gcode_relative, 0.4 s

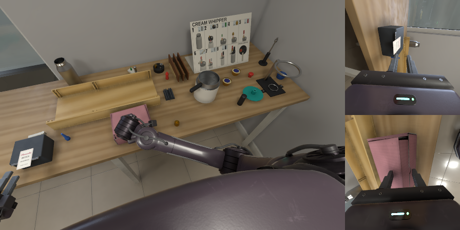R 496 49 950, 48 2 -88, -88 -3 -48, 52. L 416 496 982, 96 -9 -26, 26 -5 96, 22. Base. Head -18 56. Camera 121 -18 1568, 53 -18 -83, -31 -95 0

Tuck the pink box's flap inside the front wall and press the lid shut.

T1 G91 G1 X-3.9 Y-0.1 Z-23.0 A-0.4 B5.8 C-0.4 S51.8
T2 G91 G1 X-2.4 Y7.8 Z1.2 A-2.3 B0.0 C0.5 S22.4
